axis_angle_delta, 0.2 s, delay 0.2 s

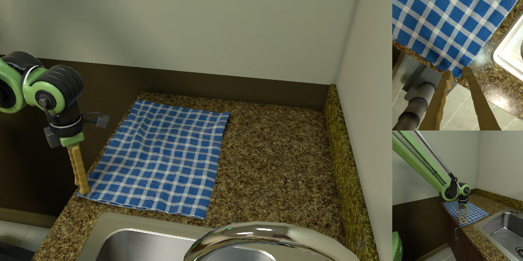R 584 39 951, 0 0 -100, 78 -63 0, 20. Camera 1025 -463 1555, -24 77 -59, 95 30 0

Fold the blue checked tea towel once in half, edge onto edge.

position: 0.0 0.0 2.2; rotation: 0.19 -0.87 -0.45 0.1
